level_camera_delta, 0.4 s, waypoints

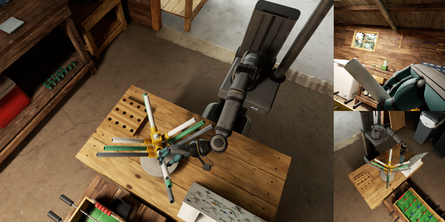R -36 795 230, -63 64 -43, -77 -50 39, 15, tips 10 23 107, 19 50 105, 2 53 107. Base. Camera 1918, -3 87 50, 100 3 0

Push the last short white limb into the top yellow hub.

R497508510499501498485t502526492i498486494m501490497 B500500500
